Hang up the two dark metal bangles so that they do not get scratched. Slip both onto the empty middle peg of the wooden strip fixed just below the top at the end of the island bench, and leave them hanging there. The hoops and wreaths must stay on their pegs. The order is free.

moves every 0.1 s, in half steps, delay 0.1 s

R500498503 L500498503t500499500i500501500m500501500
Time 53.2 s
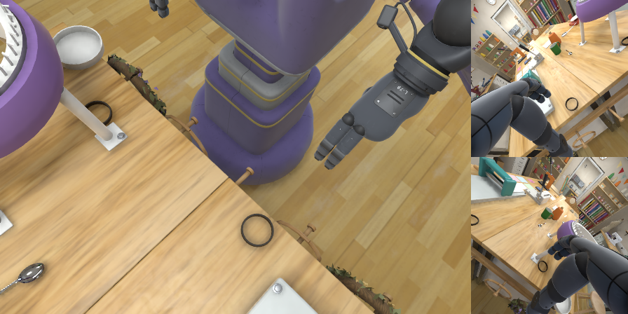C565 R488603368499600500431499428082t517489604i526592607m507592607e441580422 L551612310500600501569499572082t517511604i526408607m507408607e625614333

L496508501t500489501i500512500m500512500
L490522493
L479546485t500485501i500511500m500511500
L468570476t500487500i500511500m500511500
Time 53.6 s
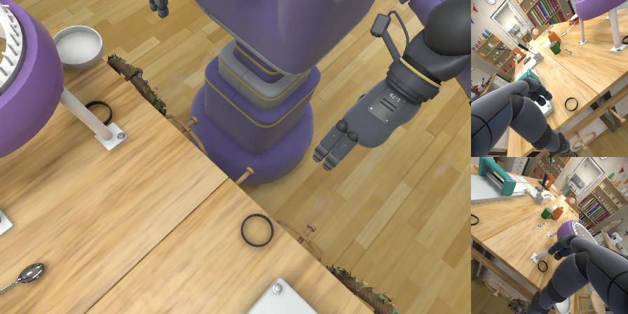C565 R488603368499600500431499428082t517489604i526592607m507592607e441580422 L550614309500600501569499572070t517503605i526417607m507417607e625616334

L462584471500500497500t500487500i500512500m500512500
L460588469t500487500i500512500m500512500
L460588469t500489500i500512500m500512500
L460588469500500500500t500496500i500503500m500501500
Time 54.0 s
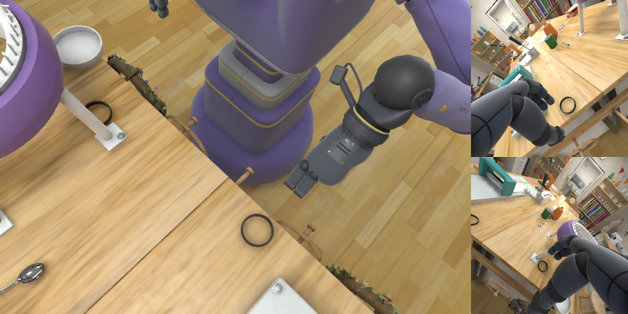C565 R488603368499600500431499428082t517489604i526592607m507592607e441580422 L541635301502600502569498572039t517486606i526432607m507432607e622622335

L460586469t501485497i500511497m500505499
L462584468500498500500t500500499i500502500m500501500
L468570474t501489498i500512497m500507499
L475550483500500500500t500503501i500501500m500500501
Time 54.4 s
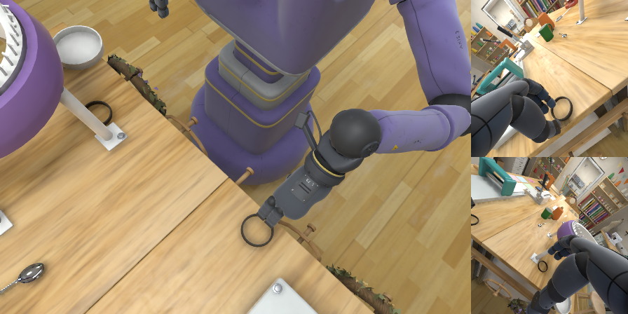C565 R488603368499600500431499428082t517489604i526592607m507592607e441580422 L533652295502600503569497572023t517476604i526438606m507438606e615632336

L487526492t501490498i500508498m500503499
L496508498t499506501i500498501m500498501
Li500498501m500498501
hold
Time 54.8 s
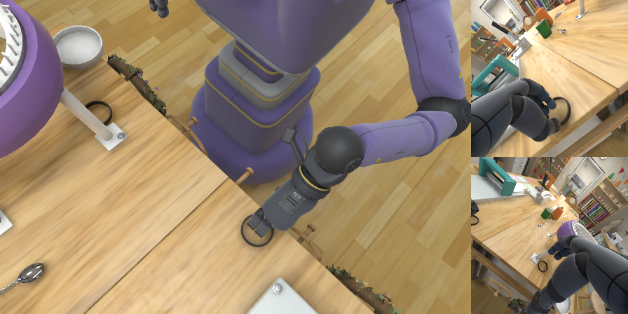C565 R488603368499600500431499428082t517489604i526592607m507592607e441580422 L529660292502600503569497572015t518473604i526442606m507442606e611635336

hold
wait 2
L501496504
L501494504
L501492504
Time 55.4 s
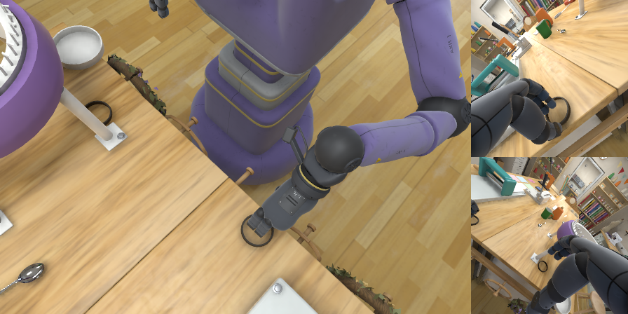C565 R488603368499600500431499428082t517489604i526592607m507592607e441580422 L529660292502600503569497572026t516481605i526439607m507439607e611635336

hold
hold
hold
L502512503
L502526503499500498500
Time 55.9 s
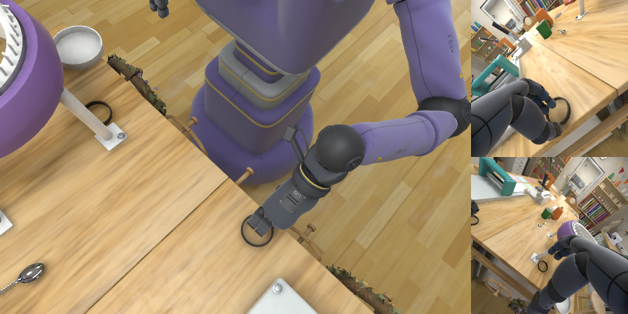C565 R488603368499600500431499428082t517489604i526592607m507592607e441580422 L529659292502600503569497572026t516481605i526439607m507439607e611635336

L502532503
L502532503
L501524502
L501510502
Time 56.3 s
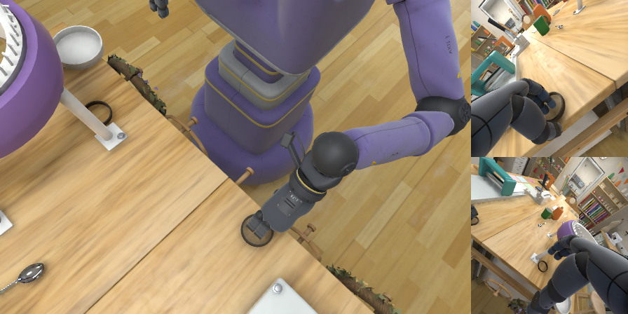C565 R488603368499600500431499428082t517489604i526592607m507592607e441580422 L530667292503600502569496572026t516481605i526439607m507439607e612637338

L500502503
hold
Li500499500
hold
L502500506500500500500
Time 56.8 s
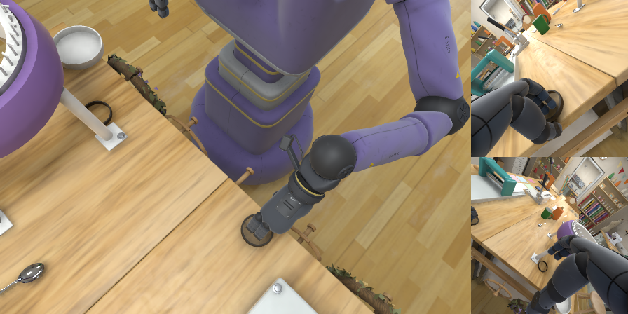C565 R488603368499600500431499428082t517489604i526592607m507592607e441580422 L530668292502600502569497572025t516481605i526440606m507440606e612638339

L513500518493500508500
L525500531482500516500i500499500
L530502535475500520500i500499500e564508557
L526504533473502524500e557518568
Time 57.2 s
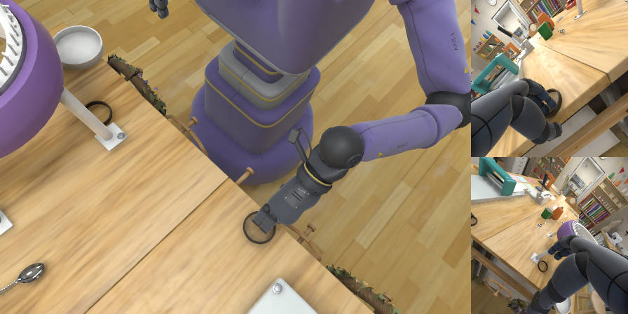C565 R488603368499600500431500428082t517489604i526592607m507592607e441580422 L533669296494600493569509572026t516481605i526439607m507439607e619638343

L515506521473502527500i500500499
L507506510472500526500i500501500
L502506503472500526500i500501500
L498506501472500526500t500496500i500505500m500505500
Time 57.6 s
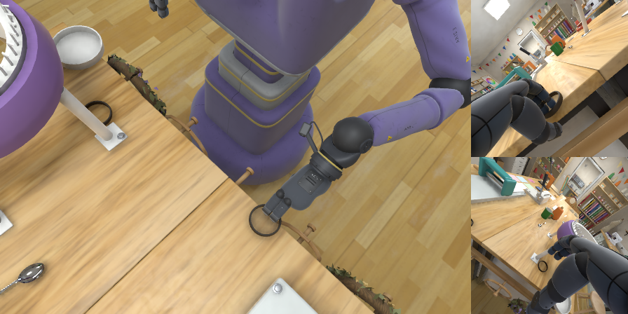C565 R488603368499600500431500428082t517489604i526592607m507592607e440580422 L536670298477594475565534568026t516481605i526439607m507439607e628643358

L497508500472500526500i500505500m500505500
L497508500472500526500t500496500i500505500m500505500
L498508501473500524500t500496500i500501500m500501500
L497510500473500524500i500499500m500499500
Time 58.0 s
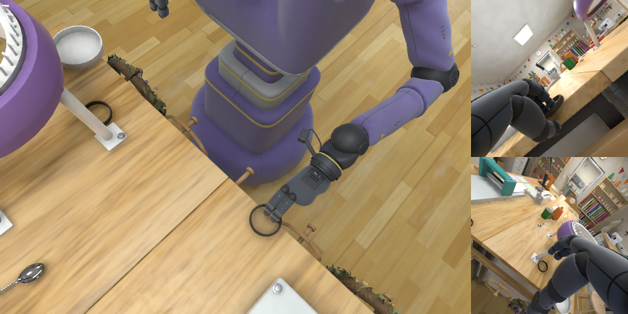C565 R488603368499600500431499428082t517489604i526592607m507592607e441580422 L535671297459580456555560558018t517477605i526443607m507443607e626653373

L497510500474500526500t500497500
L497508500477500522500t500497500
L498506501483500515500t500496500
L500504503491500509500
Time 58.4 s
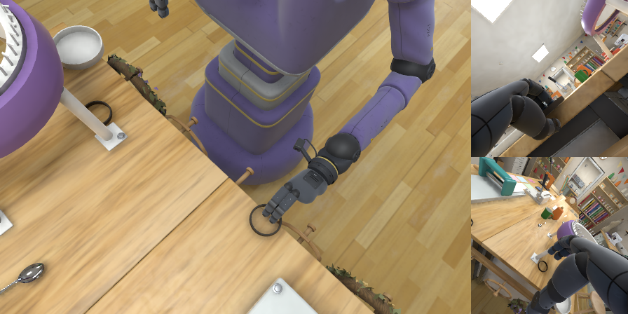C565 R488603368499600500431499428082t517489604i526592607m507592607e441580422 L534673297446561442542579544016t517474605i526442607m507442607e620660384

L501502502496500505500t500497500
L501500502t500497500
L501500504t500497501
L502498506t500497501
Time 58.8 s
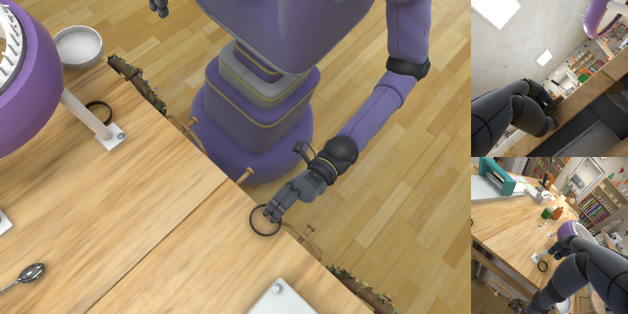C565 R488603368499600500431499428082t517489604i526592607m507592607e441580422 L534673297443555440538583540013t517470605i526441607m507441607e618661386

L504498505t500496500
L504498505
L504498505t500496498i500504499m500503499
L504498505t500495498i500506498
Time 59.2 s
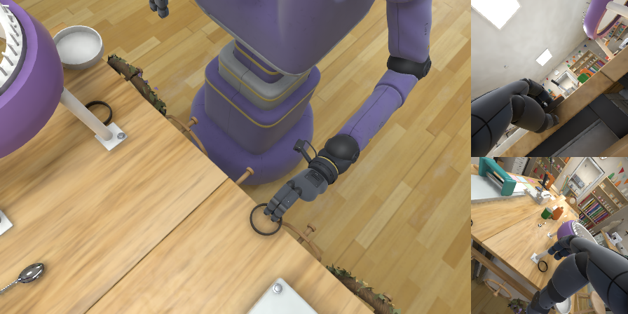C565 R488603368499600500431499428082t517489604i526592607m507592607e441580422 L535673298443556440538583540010t517467606i526441607m507441607e618661387

L504498505m500504499
L505498506500500497500t500496499i500505499
L507496510504500495500t500498499i500504499
L511492515509500491500
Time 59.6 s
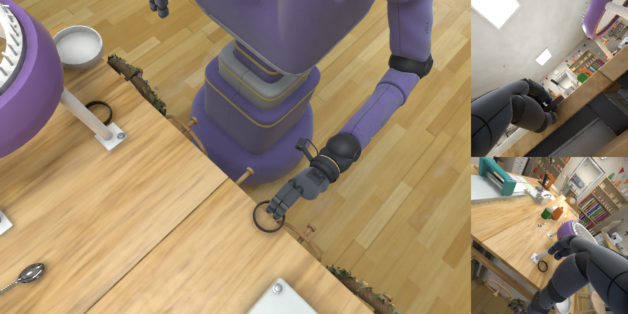C565 R488603368499600500431499428082t517489604i526592607m507592607e441580422 L536673298443556440539583541002t517462604i526444606m507444606e619660388

L519486523513500488500t500498499i500503499m500501500
L525482531518500484500t500503502i500503501m500503501
L525484541522500479500
L521490549523500478500i500503501m500503501
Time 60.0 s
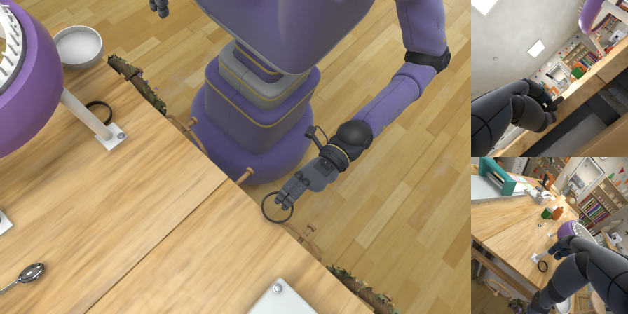C565 R488603368499600500431499428082t517489604i526592607m507592607e441580422 L541671304450569448548572550000t517462604i526448606m507448606e627655388

L505508561522500479500i500505500m500505500
L485526575520500480500t500501500i500505500m500505500
L475538580519500481500t500501500i500505500m500505500
L468540578515500484500t500498499i500501499m500501499
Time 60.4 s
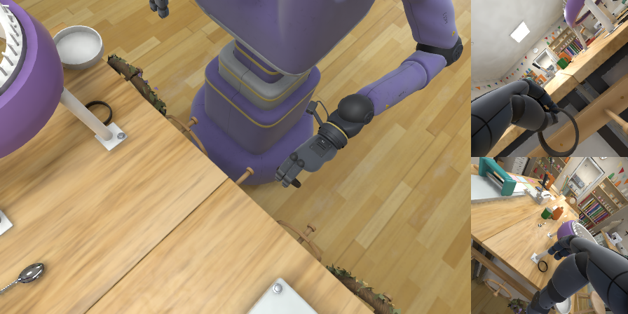C565 R488603368499600500431499428082t517489604i526592607m507592607e441580422 L541676319463584461558554561000t517465606i526453607m507453607e633651391

L464540573512500489500t501492498i500504498m500502499
L464540566509502491500t501487495i500507496m500503498
L472532553506502495500t501488496
L480522537503500498500t501489496
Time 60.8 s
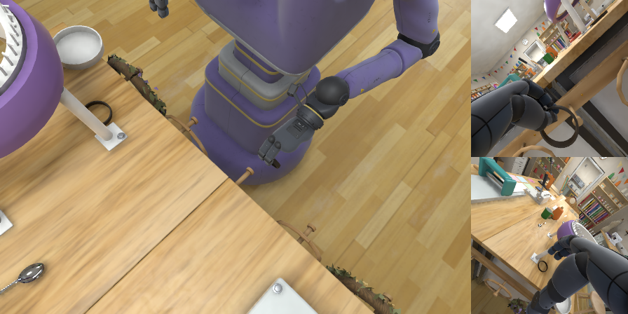C565 R488603368499600500431499428082t517489604i526592607m507592607e441580422 L534684332470590468562544565000t517462605i526454606m507454606e625656402

L488510521502500499500t501492497i500506497
Lt501494498i500504498m500502499
hold
hold
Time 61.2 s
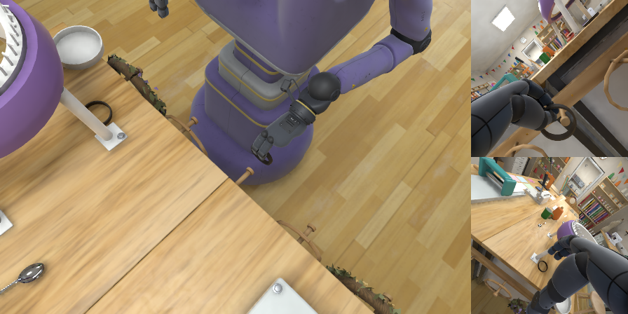C565 R488603368499600500431499428082t517489604i526592607m507592607e441580422 L532687337471591469563542565000t517461605i526454606m507454606e622658406

hold
Li500505498
L501498502t501493497
hold
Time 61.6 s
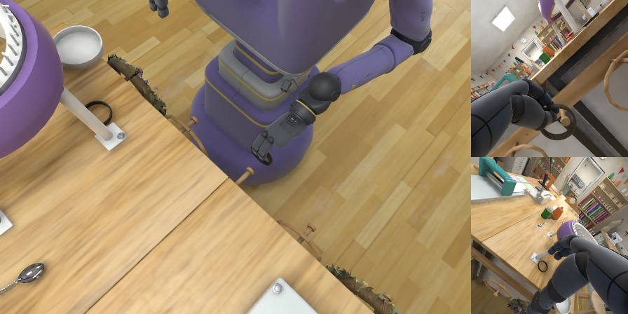C565 R488603368499600500431499428082t517489604i526592607m507592607e441580422 L532687337471591469563542565000t517461605i526454606m507454606e622658406

Lt501492497
L501498502
Li500506497
L500500500t501492497
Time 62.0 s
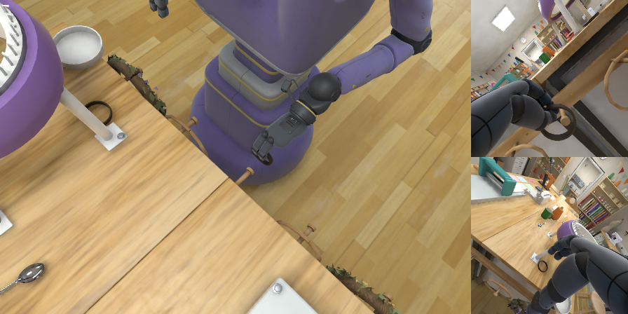C565 R488603368499600500431499428082t517489604i526592607m507592607e441580422 L532688337471591469563542565000t517461605i526454606m507454606e622658406

L494516492
L487532485t501491497m500503499
L479530478
L476520473t501491496
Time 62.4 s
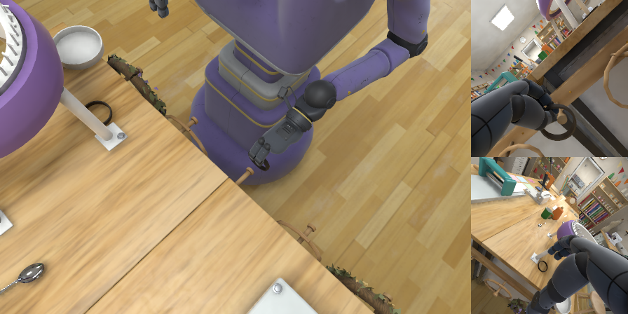C565 R488603368499600500431499428082t517489604i526592607m507592607e441580422 L530693335471591469563542565000t517461605i526454606m507454606e620659405

L474512472i500507497
L477506475t501491496
L480504480500498497500
L481504481504498495500
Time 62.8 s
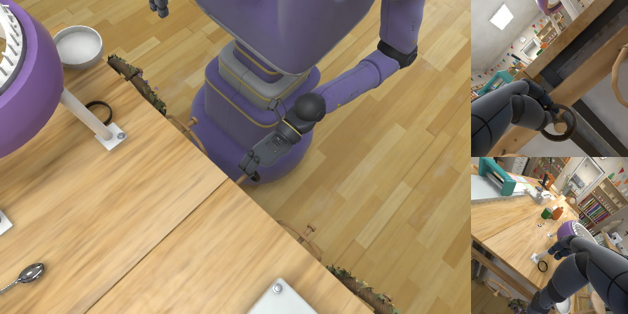C565 R488603368499600500431499428082t517489604i526592607m507592607e441580422 L525696329471591469563542565000t517461605i526454606m507454606e615663399

L480502483508500494500
L481498481510500490500
L484498482510500490500
L487498485507500492500e486502461
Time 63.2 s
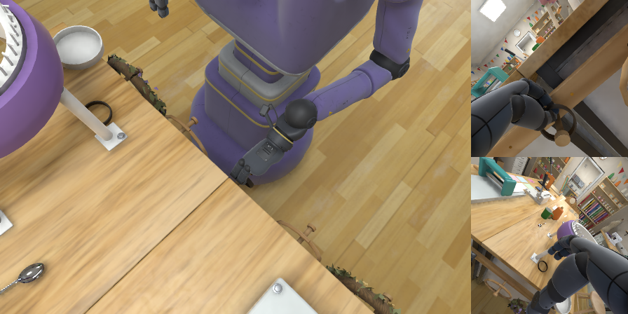C565 R488603368499600500431499428082t517489604i526592607m507592607e441580422 L520696325476593474564536568000t517461604i526454606m507454606e610665392

hold
L497498500502500499500
hold
hold
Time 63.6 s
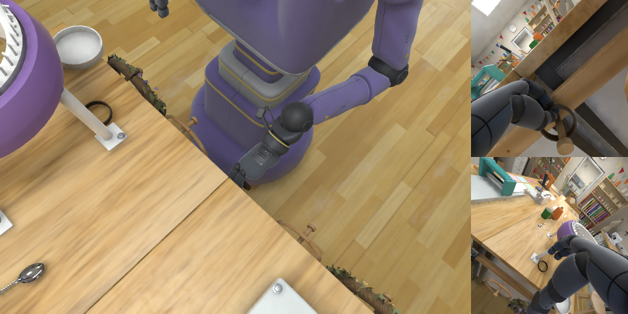C565 R488603368499600500431499428082t517489604i526592607m507592607e441580422 L519696323479595478566531569000t517461604i526454606m507454606e608665387

L501498502502500499500
Lt501496498i500503498m500500499
L500496500502500496500t500507500i500496499m500495500
L500494500504500495500t500514501i500491500m500491500
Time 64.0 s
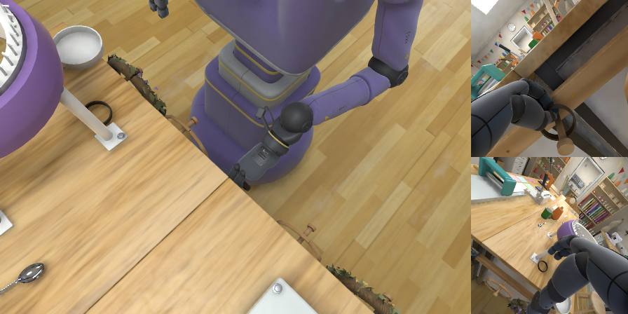C565 R488603368499600500431499428082t517489604i526592607m507592607e441580422 L519696323480596479566530569000t517461604i526454606m507454606e608665386

L500492503505500496500i500492501m500492501
L500492503505500496500t500512502
L498492501505500494500t499509501i500497501m500497501
L500490500505500494500t499507501i500497501
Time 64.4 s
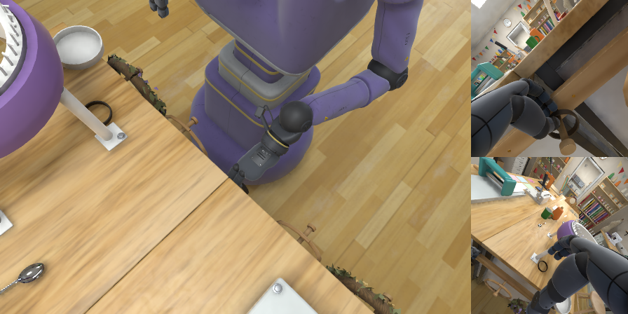C565 R488603368499600500431499428082t517489604i526592607m507592607e441580422 L519695323484597482567524570011t517473605i526446606m507446606e607665384

L500492500505500496500t500503500m500497500
Lt500499500m500499500
Li500498500
Lt500498500
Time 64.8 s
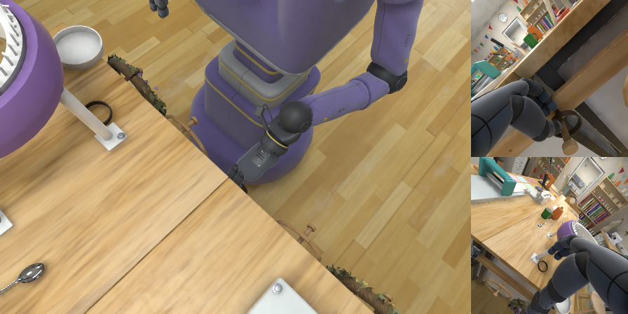C565 R488603368499600500431499428082t517489604i526592607m507592607e441580422 L519695323486598485568520571017t517478606i526445607m507445607e606665382

hold
Lt500499500
R502492503499500498500 L501492504
R505482504495498496500e495490506 L504482509
R508468501491498491500e492472513 L507464517t500505500i500494500m500495500
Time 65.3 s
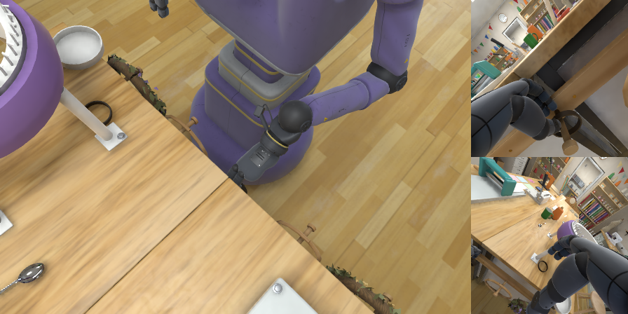C565 R488603368499600500431500428082t517489604i526592607m507592607e441579422 L519695323486598485568520571016t517476606i526444606m507444606e606665382

R513452501488496487500e489452523 L503444528502500499500i500495500
R516442501485496483500e487442529 L493428538504500495500t500505500
R514440502484496482500e488444534 L480416547507500492500e480510490
R512442503484496482500e487448537 L465414548509500491500e428514473
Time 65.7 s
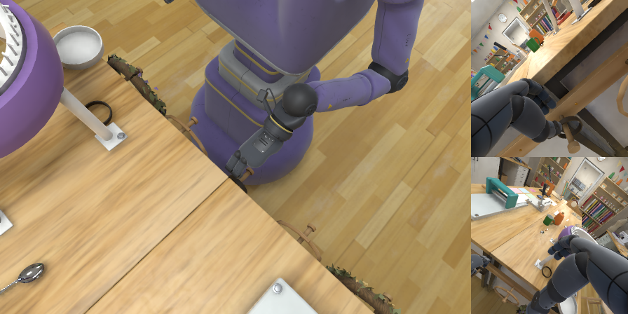C565 R491593367509599491433499426082t517489604i526592607m507592607e439570426 L519683328487598486568519571025t517480606i526439607m507439607e606666381

R512440506483494483500e487454537 L447420543509500491500e399518467
R506450505487496485500e489478525 L432434542509500491500
R505460504490496490500e492490513 L417442539507500492500e384496456
R505478504494498495500 L409454539506500495500e396478439
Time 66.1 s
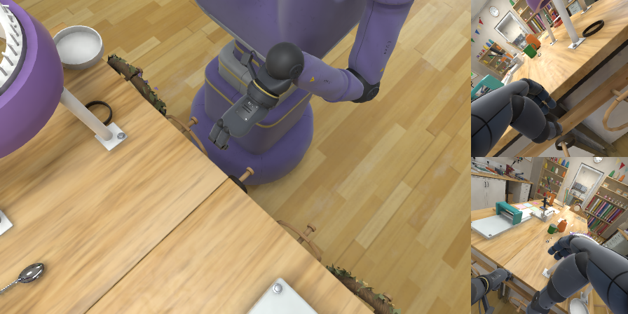C565 R494582367520596481435499424082t517489604i526592607m507592607e437560433 L510668337492599492569511572026t517481606i526439607m507439607e586668375

L409462542505500496500e408466431
R502496503 L410472546505500496500e411462439
L409480552506500495500e413456452
L407486556506500495500e413452462
